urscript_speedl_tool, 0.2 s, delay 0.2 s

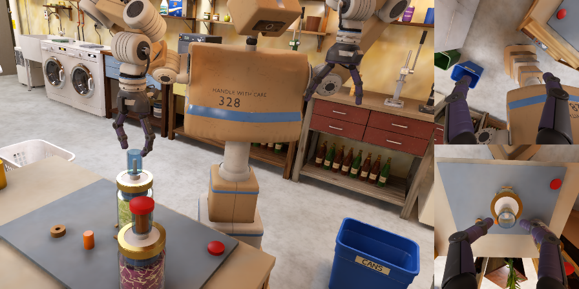R -176 322 700, 0 100 0, 85 0 -53, 47, tips 0 -32 146, 0 31 146. L 343 189 844, 0 100 0, -100 0 -7, 126, tips 0 75 146, 0 -74 147. Base. Camera 1429, 4 39 92, 100 -9 0

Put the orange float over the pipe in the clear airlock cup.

speedl(in_tool([-0.160, -0.072, 0.046, -0.01, 0.00, -0.25]), a=5) # right
rq_move(177) # right
set_thumb([0.000, 0.009, -0.004]) # right
set_index([0.000, -0.014, -0.007]) # right
speedl(in_tool([0.000, 0.000, 0.000, 0.00, 0.00, 0.00]), a=5) # left
rq_move(0) # left
set_thumb([0.000, 0.000, 0.000]) # left
set_index([0.000, 0.000, 0.000]) # left
set_base([0.000, 0.000, 0.00])
